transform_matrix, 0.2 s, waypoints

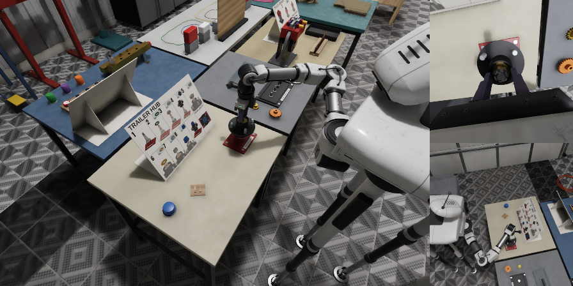R 651 -32 167, 1 -1 -100, 27 -96 1, 41. Base. Camera 192 643 944, 44 -47 -77, -73 -68 0
matrix: 0.963 0.268 0.006 0.651 0.268 -0.963 -0.006 -0.032 0.004 0.007 -1.000 0.167; gripper: 0.041
base: 0.000 0.000 0.000

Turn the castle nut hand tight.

matrix: 0.407 0.913 -0.001 0.652 0.913 -0.407 -0.001 -0.032 -0.002 0.000 -1.000 0.166
